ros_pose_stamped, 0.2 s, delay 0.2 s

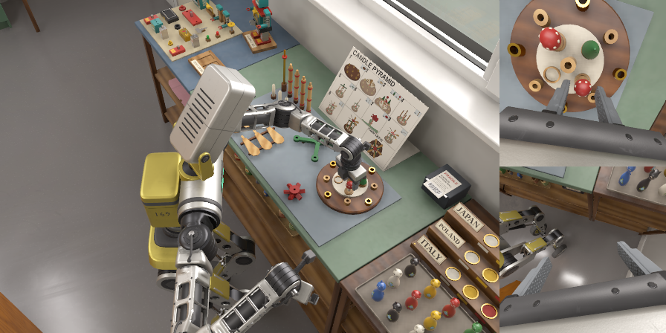R 304 -335 290, 17 30 -94, 87 -50 0, 110. L 547 156 97, 12 7 -99, 51 -86 0, 42. Base. Camera 225 -881 1508, -2 62 -78, 100 -1 -4
right_pose: {position: {x: 0.3035, y: -0.3345, z: 0.2904}, orientation: {x: -0.854, y: -0.491, z: -0.149, w: 0.087}}
right_gripper: {position: 0.1100}
left_pose: {position: {x: 0.5470, y: 0.1562, z: 0.0970}, orientation: {x: -0.962, y: -0.264, z: -0.067, w: 0.020}}
left_gripper: {position: 0.0424}
base: {forward: 0.0000, left: 0.0000, turn_left: 0.000}

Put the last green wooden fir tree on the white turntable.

left_pose: {position: {x: 0.5323, y: 0.1998, z: 0.1283}, orientation: {x: -0.943, y: -0.322, z: -0.079, w: 0.039}}
